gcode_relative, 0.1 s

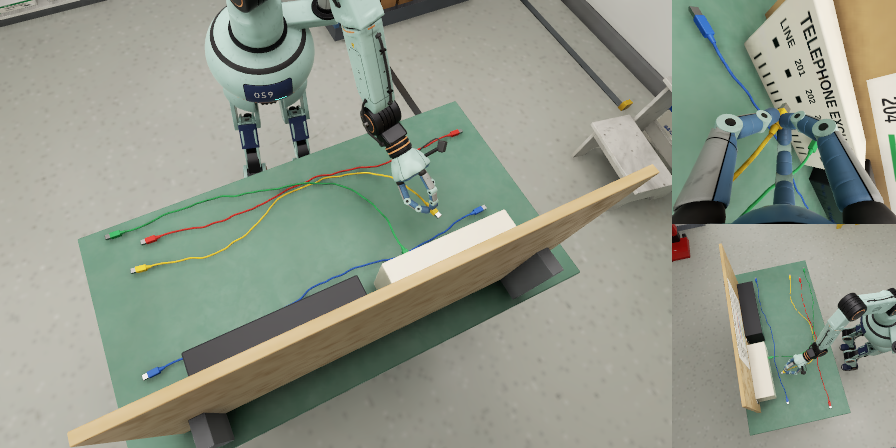R 570 330 107, 78 38 -50, 60 -68 42, 4, tips 0 -14 146, 2 1 144, -12 7 146. Base. Camera 972 -43 1018, -40 13 -91, 22 97 4

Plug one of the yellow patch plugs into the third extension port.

G91 G1 X4.0 Y-12.1 Z-4.4 A0.3 B0.0 C-3.2 S0.0
